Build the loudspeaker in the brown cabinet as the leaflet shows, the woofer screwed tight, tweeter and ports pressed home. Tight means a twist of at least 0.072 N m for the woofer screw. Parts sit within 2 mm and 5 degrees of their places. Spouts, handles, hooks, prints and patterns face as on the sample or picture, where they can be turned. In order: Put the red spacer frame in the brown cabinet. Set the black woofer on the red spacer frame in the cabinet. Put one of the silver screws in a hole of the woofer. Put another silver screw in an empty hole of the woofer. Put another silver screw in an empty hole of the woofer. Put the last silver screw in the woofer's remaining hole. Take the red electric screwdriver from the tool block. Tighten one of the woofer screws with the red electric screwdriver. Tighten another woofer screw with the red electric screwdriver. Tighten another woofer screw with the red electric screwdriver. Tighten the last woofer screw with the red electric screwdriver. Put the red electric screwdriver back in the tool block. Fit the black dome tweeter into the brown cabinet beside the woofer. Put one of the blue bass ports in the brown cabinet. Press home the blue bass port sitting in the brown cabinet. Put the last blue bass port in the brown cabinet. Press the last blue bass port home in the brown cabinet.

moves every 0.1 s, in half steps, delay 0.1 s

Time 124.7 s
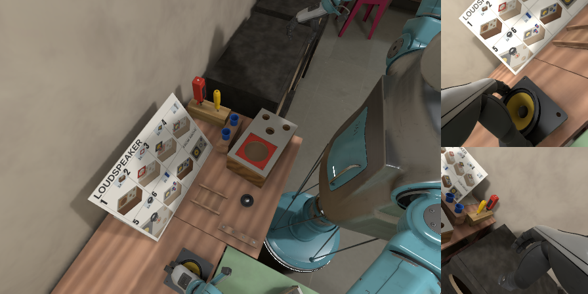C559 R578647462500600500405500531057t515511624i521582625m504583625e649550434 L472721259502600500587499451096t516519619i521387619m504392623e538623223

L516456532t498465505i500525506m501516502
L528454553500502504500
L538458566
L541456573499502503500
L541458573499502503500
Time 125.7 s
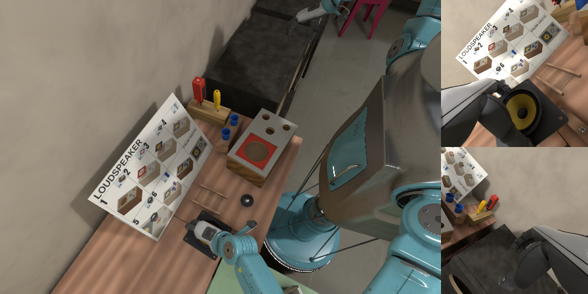C559 R578647462500600500405500531057t515511624i521582625m504583625e649550434 L489704290497600498586502449096t516518621i522386619m504391623e542624219

L544464575e476508526
L544466575501504502500t497468504i499527506m500517502e476512530
L544466575501504502500e473514538
L546466574499502503500e469514544
L546466574499502503500e467514550
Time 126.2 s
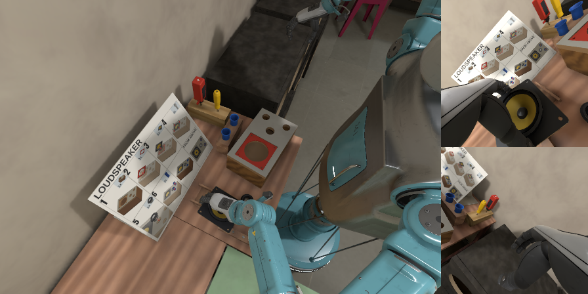C559 R578647462500600500405500531057t515511624i521582625m504583625e649550434 L500696309495600498585503447096t516518621i522386619m504392623e536627226

L544466575t498469504e467516559
L544464575499502503500e467514563
L544466575499502503500e467514569
L544466575499504503500e470512575
L544468575t497470504m501518502e471512578
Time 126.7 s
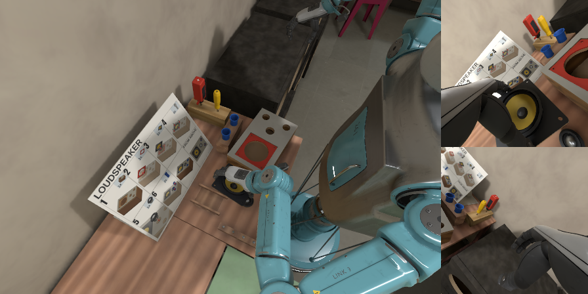C559 R578647462500600500405500531057t515511624i521582625m504583625e649550434 L512689328492600497584504446096t516518621i522386619m504392623e528631241

L546468574499502503500e476514585
L547474576499502503500e481512590
L545482576499502503500e487512593
L545492576499502503500t498471504i498528506e494516595
L547500576e502518593
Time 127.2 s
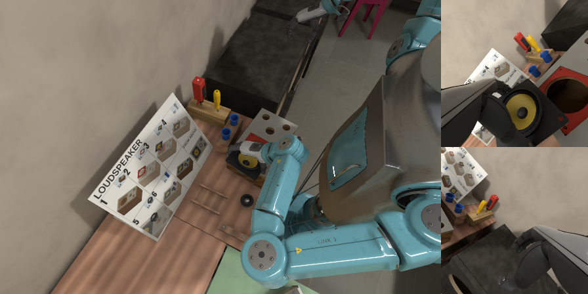C559 R578647462500600500405500531057t515511624i521582625m504583625e649550434 L523684347491599495583505444096t515518620i522386619m505392623e522635264

L545502572501504502500e508516586
L540500565e512512576
L530500548501502502500t498472504m500518503e510508557
L519498529e507504536
L508496512e503500516
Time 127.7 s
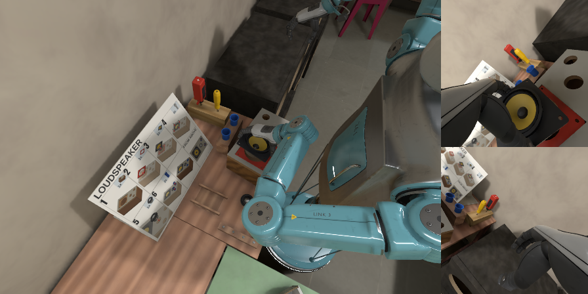C559 R578647462500600500405500531057t515511624i521582625m504583625e649550434 L533685363489599495582506443096t516518620i522387619m505392623e524639285

Le502498505
L500494500
hold
hold
L500496500499500498500
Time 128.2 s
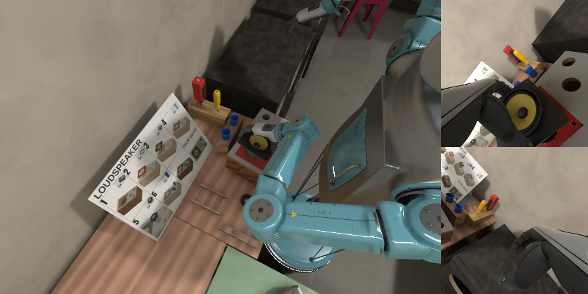C559 R578647462500600500405500531057t515511624i521582625m504583625e649550434 L533685364489599496582507442096t516518620i522387619m504392624e525639287

L500498500498500495500
L501500502498498490500
L501500502497498488500t497473504i499529506m501519502
L501506502498500490500
L501516502499500494500
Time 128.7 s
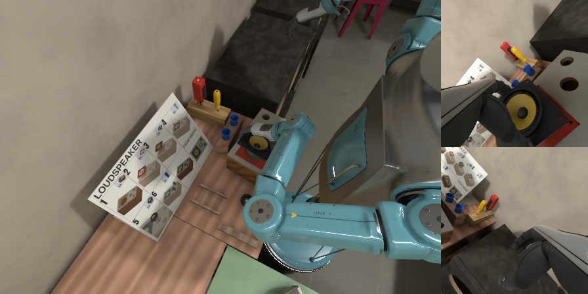C559 R578647462500600500405500531057t515511624i521582625m504583625e649550434 L533686364496600493582500443096t516518620i522387619m505392624e525639286

L501528502
L502532504
L501528502e505510502
L501518502500500500500e503504503
Le501500502
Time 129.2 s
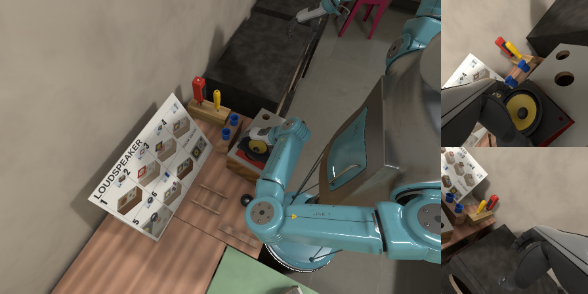C559 R578647462500600500405500531057t515511624i521582625m504583625e649550434 L533694365498600493582498443096t516518620i522387619m505392624e527643286

L503498501
hold
hold
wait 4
L500492500
hold
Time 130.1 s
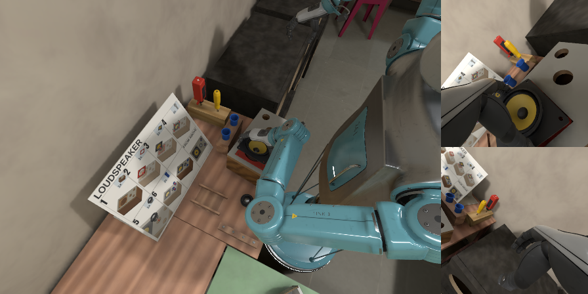C559 R578647462500600500405500531057t515511624i521582625m504583625e649550434 L534695365498600493582498443096t516518620i522387619m505392624e527643286

hold
hold
L500500500
L500506500
L502506499502498499500
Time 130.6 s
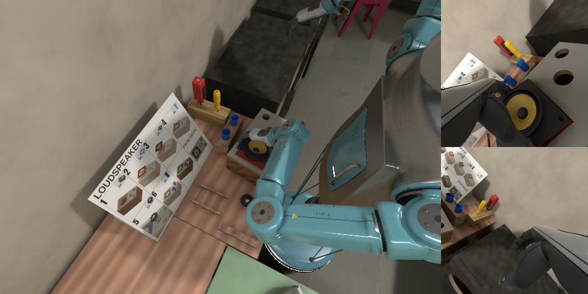C559 R578647462500600500405500531057t515511624i521582625m504583625e649550434 L534696365498600493582498443096t516518620i522387619m505392624e527643286

L502502499
L503500501500500500500
L503500501
L503498503498500496500
L501502502t499480504i499522505m500514502
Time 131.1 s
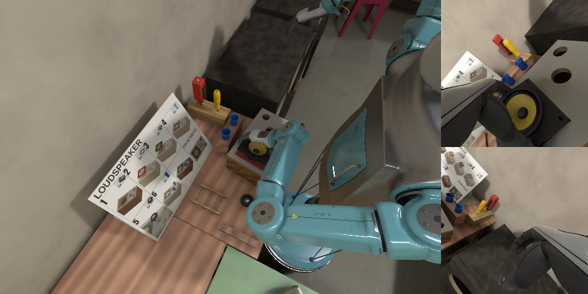C559 R578647462500600500405500531057t515511624i521582625m504583625e649550434 L534698365498600493582497444096t516518620i522387619m505392624e528644286

Lt499493502i499507503m500505501
Lt500501500i500499500m500499500
L501498502499500498500t500501499i500498499m500498499
L503500501t500502499i501497498m500497499
Lt500503498i500496497m500496498
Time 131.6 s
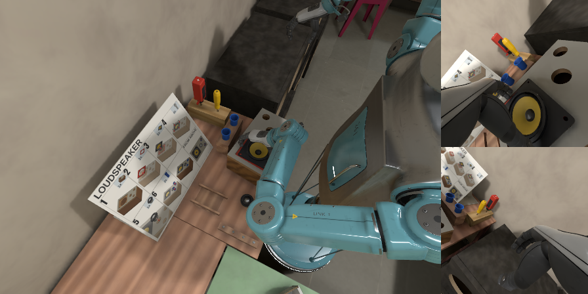C559 R578647462500600500405500531057t515511624i521582625m504583625e649550434 L534698366500600492583495444096t515519620i522386619m504392623e528644286

Lt500505497i500493495m500491495
Lt501508494i500492494m500489493
Lt503506495i500494496
Lt499503497i499498499
Li499502502m500498499
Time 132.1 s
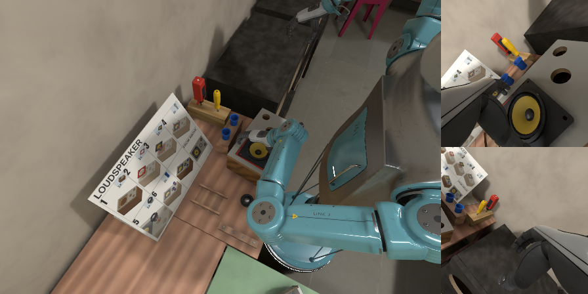C559 R578647462500600500405500531057t515511624i521582625m504583625e649550434 L534698365500600492583495444096t517527615i522377612m504380616e528645286

hold
hold
L499494498
L499484498504500500500
L499472498509500500500
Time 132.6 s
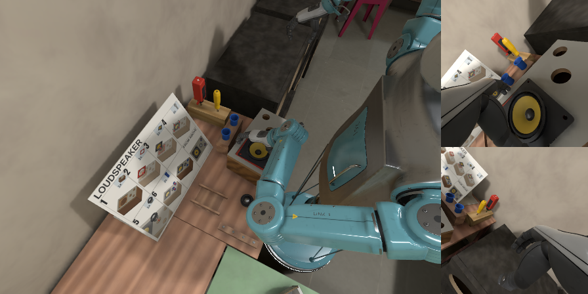C559 R578647462500600500405500531057t515511624i521582625m504583625e649550434 L534697365500600492583495444096t515528614i521379614m504379616e528644286

L499466498510500502500e490486487
L500470500509500500500
L500480500506500499500
hold
L500496500
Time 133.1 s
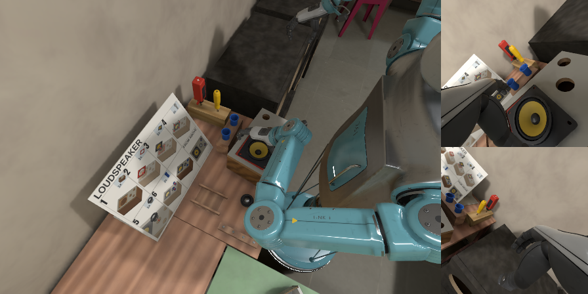C559 R578647462500600500405500531057t515511624i521582625m504583625e649550434 L534691365500600500582500443096t515528614i521379614m504379616e526642283

hold
hold
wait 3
L500502500
hold
hold
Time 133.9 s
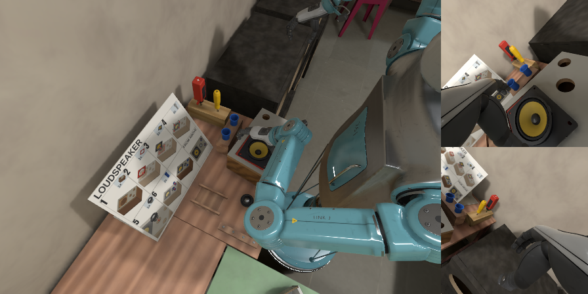C559 R578647462500600500405500531057t515511624i521582625m504583625e649550434 L534691365500600500583500443096t515528614i521379614m504379616e526642283

hold
L501500508
L503500521
L504500540
L507500554
L507504556
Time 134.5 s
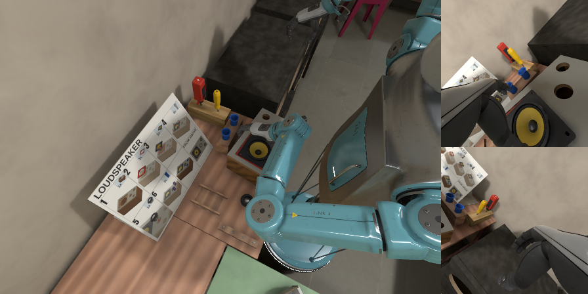C559 R578647462500600500405500531057t515511624i521582625m504583625e649550434 L535691371500600499582500443096t515528614i521379614m504379616e527642287

L507508545
L503520527e509502525
L501530513
L499534503
L500532500
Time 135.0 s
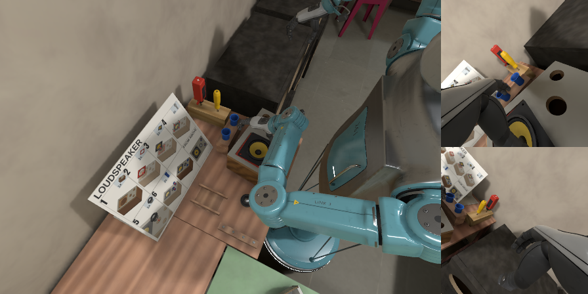C559 R578647462500600500405500531057t515511624i521582625m504583625e649550434 L536696379500600499583500444096t515528614i521379614m504379616e530644296

L497524499
L496512500
L491504500
L490500498
L490500498
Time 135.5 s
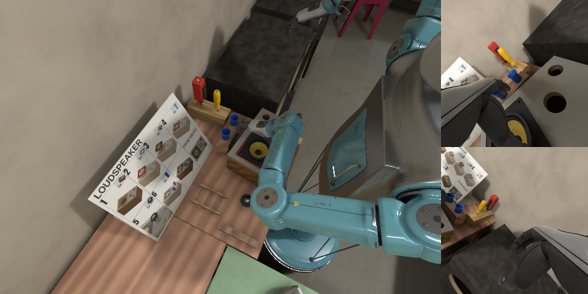C559 R578647462500600500405500531057t515511624i521582625m504583625e649550434 L535700379500600500582500443096t515528614i521379614m504379616e531646296

L490500498
L488500499
L491500500
L491500500t499499500
L493500499
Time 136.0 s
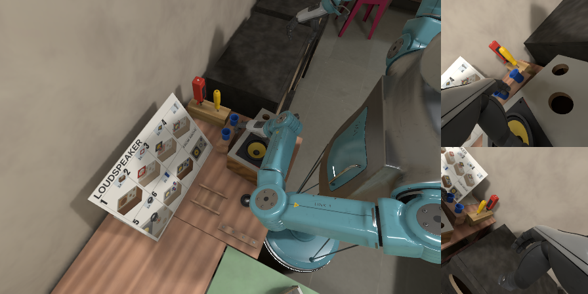C559 R578647462500600500405500531057t515511624i521582625m504583625e649550434 L533700379500600500583500444096t516528614i521379614m504379616e530645295

L493500499t499499500
L497500499
L507498501t499500500
L516494502
L521488504
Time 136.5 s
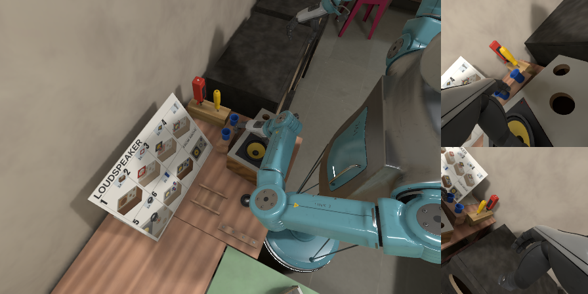C559 R578647462500600500405500531057t515511624i521582625m504583625e649550434 L533699379500600500583500444096t515527614i521379614m504379616e530645295

L520480500
L511472491t501500500
L503470477e486484482
L496478456e481486462
L493488444500500500500t500501500e482492449
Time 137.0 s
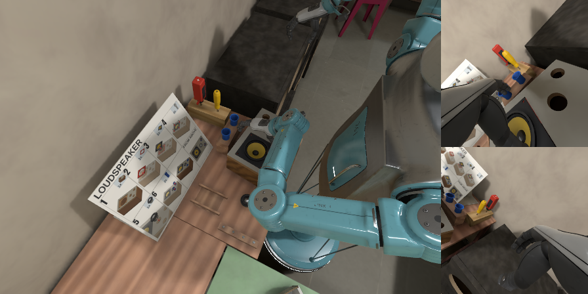C559 R578647462500600500405500531057t515511624i521582625m504583625e649550434 L536693376500600500583500443096t515527614i521379614m504379616e529644294

L495496450
L498498466
L499500483
hold
hold
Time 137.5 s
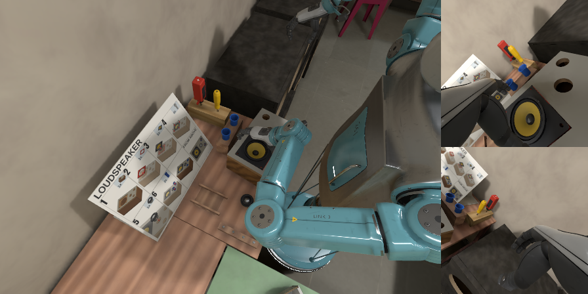C559 R578647462500600500405500531057t515511624i521582625m504583625e649550434 L535692366500600500583500444096t515528614i521379614m504379616e526643284

hold
Lt500499500i500501501m500501500
Lt500496502i498504503m499515503
Lt502492506i496509507m500554494
Lt500488508i495513508m501569473
Lt499488506i496512506m502555460
Lt500492503
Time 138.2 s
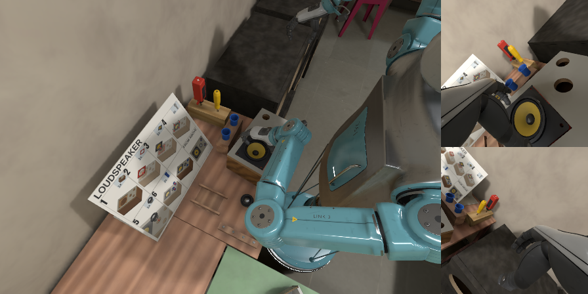C559 R578647462500600500405500531057t515511624i521582625m504583625e649550434 L534692366500600500583500444096t516520620i517387621m504431610e526643284

Lt500496501
Lm501502493
Lm500501495
hold
hold
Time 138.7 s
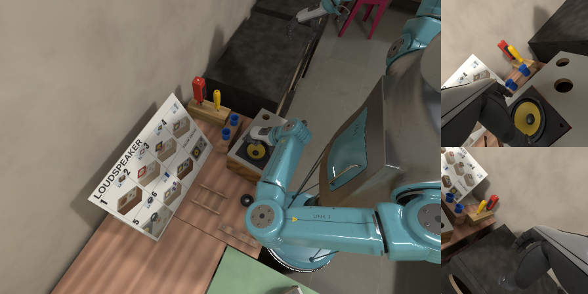C559 R578647462500600500405500531057t515511624i521582625m504583625e649550434 L534692366500600500583500444072t515512623i515394624m506456576e526643284

hold
L497498493500502500500t500490502i500503501
L491496484498506501500t500485502i500508502
L483492466497514503500t500484498i500511502
L476488451495520504500t500487492i500512500
L468488438494524505500t500488485i500511495e480464426
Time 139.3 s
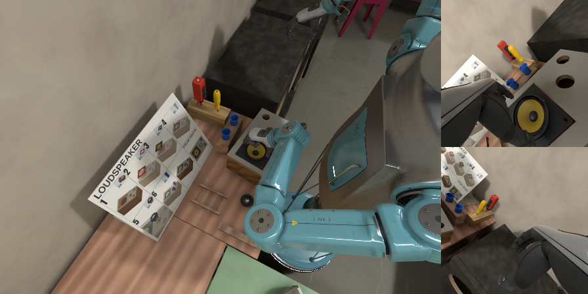C559 R578647462500600500405500531057t515511624i521582625m504583625e649550434 L533691363499600499580500440054t515498624i515402626m506456574e525642280

L466488434492528506500t501490485i500510489
L470492441494524505500t501490490i501511483
L477496453495518504500t501488495i501510487
L483500466497514503500t501489498i501510493
L486502473497512503500t501489499i501510498
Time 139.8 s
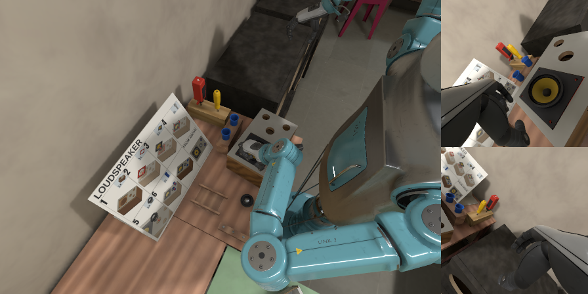C559 R578647462500600500405500531057t515511624i521582625m504583625e649550434 L525689348493600494566500424026t516480607i516422609m506456574e522634262

L483508466497514503500t501494500i502511500
L476516451495518504500i501511500
L467530436494524507500t500498500i500505500e515478430
L463544427493530510500t500501500i500502499e521480425
L461556423494532511500t500497497i502508496m500500498e527486427
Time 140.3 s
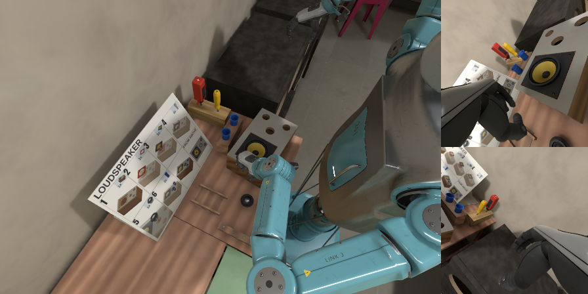C559 R578647462500600500405500531057t515511624i521582625m504583625e649550434 L519692337488599492553500415008t518470606i518437608m506457574e524630249

L463560422494532511500t500501500i500502500m501500500e530490434
L461562421496530511500t500498499i500503499e529488441
L461562421497530512500t501490497i501508497m500500498e526488451
L461560421497532512500t500499501i500500501m500500501
L464556424497530512500t500501502i499496502
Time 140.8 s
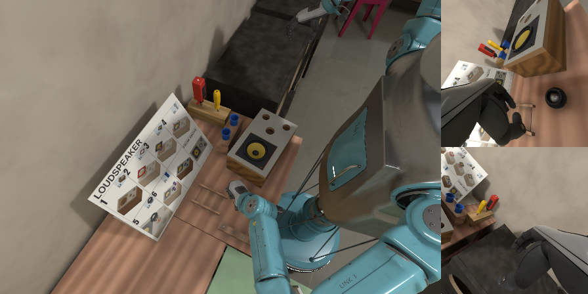C559 R578647462500600500405500531057t515511624i521582625m504583625e650551434 L508708317476597493527500404001t518466605i519443606m507457573e531627233

L468550433498526510500m500500502
L474542446499522507500
L482528464501516506500
L490516478
L495508489500504500500
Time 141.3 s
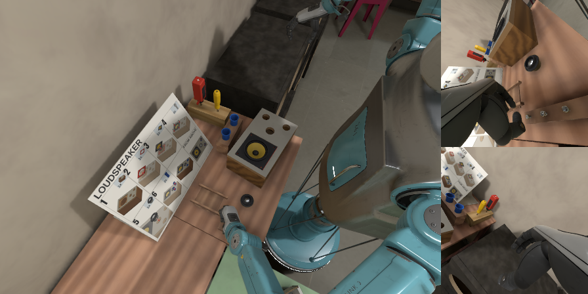C559 R578647462500600500405500531057t515511624i521582625m504583625e649550434 L501719301466594498505500400004t518467607i518439608m507457574e534625228

hold
hold
hold
hold
L500506500
L498514501499498503500
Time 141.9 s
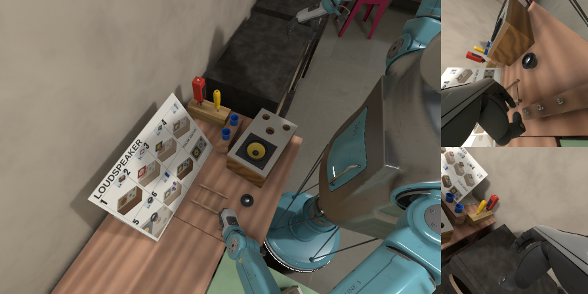C559 R578647462500600500405500531057t515511624i521582625m504583625e649550434 L500720300466594499503500400004t518467607i518439608m507457574e534625228

L497524499
L499530498
L500526500
L501518502
L498508501
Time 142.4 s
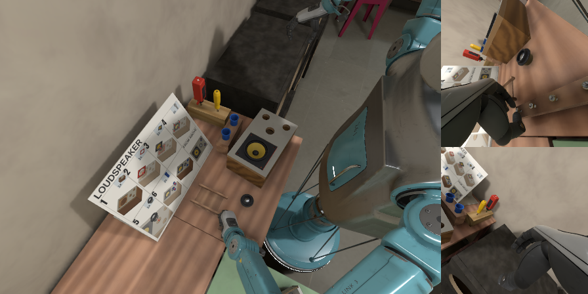C559 R578647462500600500405500531057t515511624i521582625m504583625e649550434 L500726300465594498504500400004t518467607i518439608m507457574e535630229

L500504500
hold
Lt500497500i500503500
Lt500495500i501505500
hold
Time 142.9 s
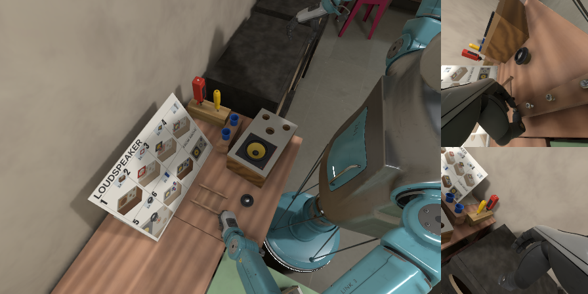C559 R578647462500600500405500531057t515511624i521582625m504583625e649550434 L500727300465594498504500400003t518467607i518439608m507457574e535631229

Li501505500
Lt500502499i500501499
Lt500500498i500502498m500500497
hold
Lt500497498i500502499m500500497
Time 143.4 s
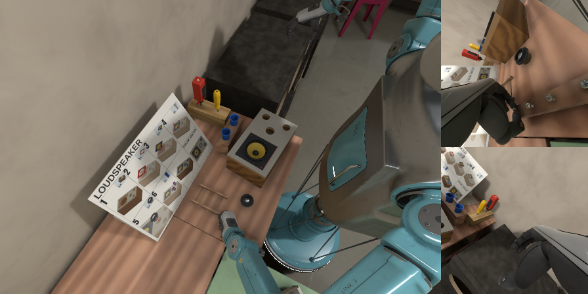C559 R578647462500600500405500531057t515511624i521582625m504583625e649550434 L500727300465594498504500400000t517465606i519443607m507457574e535631229

Lm500500497
Lm500500497
Lm500500497
Lt501498500m500500497
L500494500t501499500i500501500
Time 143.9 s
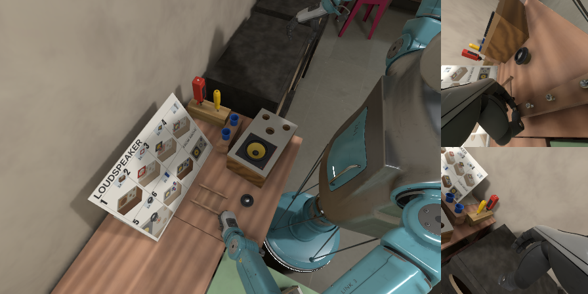C559 R578647462500600500405500531057t515511624i521582625m504583625e649550434 L500727300465594498504500400000t517464605i519444607m507457569e535631229

L500484500m500499499
L503470503500502500500
L509454509500504500500m500500501
L518446525500512500500
L534448546499520498500
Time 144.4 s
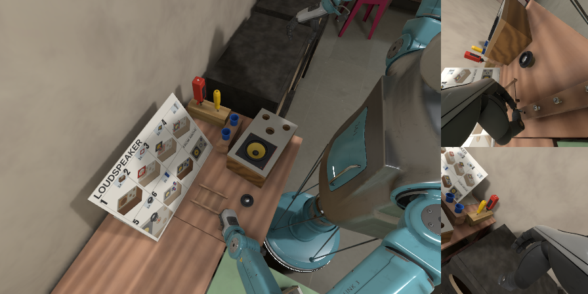C559 R578647462500600500405500531057t515511624i521582625m504583625e649550434 L500721301465594499503500400000t518464606i519443608m507456567e534626228

L548452564499528498500
L555452574500534500500
L559448579500536500500
L559448579500536500500
L559448579499536498500
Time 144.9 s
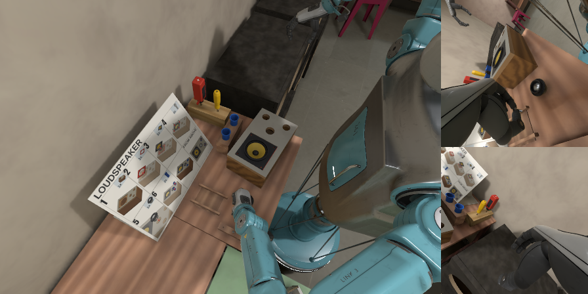C559 R578647462500600500405500531057t515511624i521582625m504583625e649550434 L512708317466594507478500402000t518464606i519443608m507456568e527616236

L558450577499536498500
L553454570500534500500
L545464561500528500500
L534474546499520498500
L523486531499514498500
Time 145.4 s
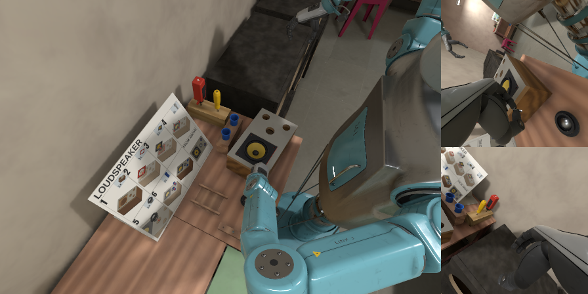C559 R578647462500600500405500531057t515511624i521582625m504583625e649550434 L526696336469594517450499413000t518464606i519443608m507456568e519603255

L522492530502514499500
L527496536502518499500
L532502543500520500500
L530514543500518500500
L524520533500514500500
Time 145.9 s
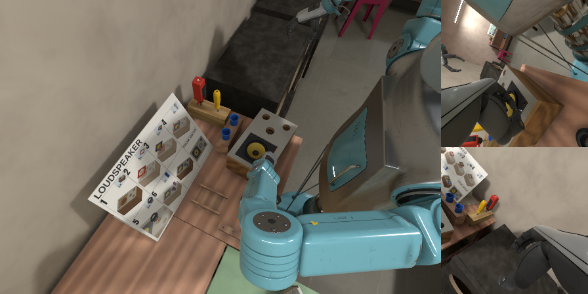C559 R578647462500600500405500531057t515511624i521582625m504583625e649550434 L533694345473594521437499422000t518464606i519443608m507456568e517598268

L512522517500508500500
L504518505t499499500i500502499
hold
hold
hold
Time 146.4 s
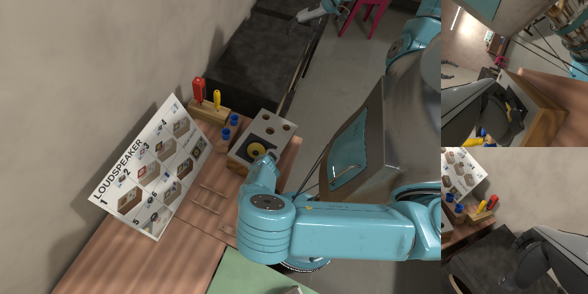C559 R578647462500600500405500531057t515511624i521582625m504583625e649550434 L537698350474594523432499426000t517465606i519444607m507456568e516601275

L500500500
hold
L499504498499500498500
L497506499498500496500
L498506501
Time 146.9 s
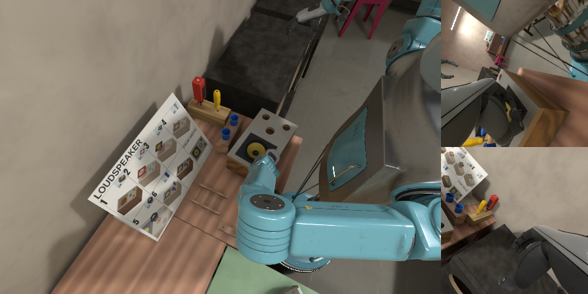C559 R578647462500600500405500531057t515511624i521582625m504583625e649550434 L537699350475594522432500426000t517465606i519444607m507456568e516601275

L499506503499500498500
L501508502
L501506502
L502504499
hold
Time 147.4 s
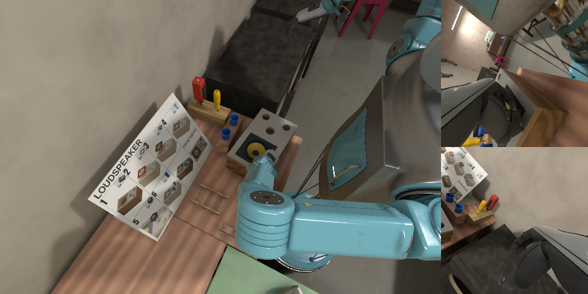C559 R578647462500600500405500531057t515511624i521582625m504583625e649550434 L537700350476595522432500426000t517465606i519444607m507456568e516602277

L500500500
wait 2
L500502500
L502504499
L500506500
L500506500
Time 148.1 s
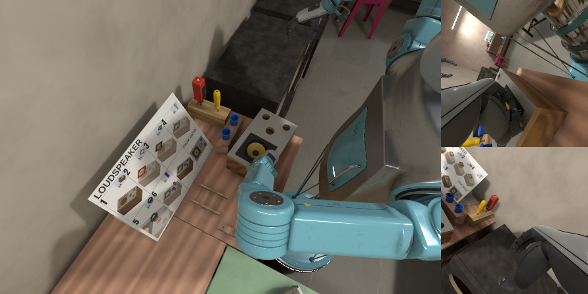C559 R578647462500600500405500531057t515511624i521582625m504583625e649550434 L537701350476595522432500426000t517465606i519444607m507456568e516602276

hold
L500504500
hold
hold
hold
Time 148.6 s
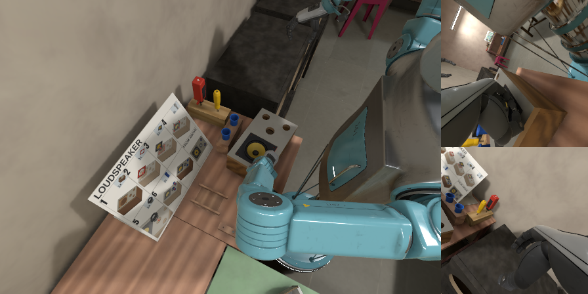C559 R578647462500600500405500531057t515511624i521582625m504583625e649550434 L537702350476595522432500426000t517465606i519444607m507456568e516604276

Li500501500
Lt500499500i500501500
Lt500501500i500499500
Lt500502500i500498500
Lt500503500i500497500
hold
